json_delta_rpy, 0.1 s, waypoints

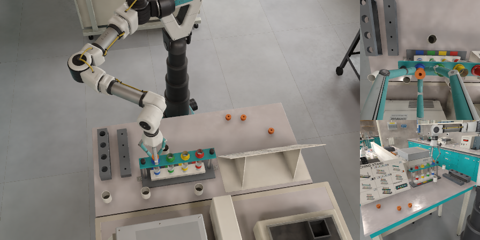R 568 -383 200, 2 2 -100, 70 71 3, 27, tips 0 -19 199, 18 9 199, -17 11 200. Base. Camera 1296 -630 1624, -50 25 -83, 44 90 1

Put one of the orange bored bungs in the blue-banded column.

{"arm": {"position": {"x": 0.0, "y": 0.1, "z": -1.4}, "grip": 0.18, "thumb": {"thumb_x": 0.0, "thumb_y": -2.7, "thumb_z": -0.1}, "index": {"index_x": 2.4, "index_y": 1.2, "index_z": -0.1}, "middle": {"middle_x": -2.5, "middle_y": 1.1, "middle_z": -0.1}}, "base": {"forward": -0.1, "left": -0.5, "turn_left": 0.0}}
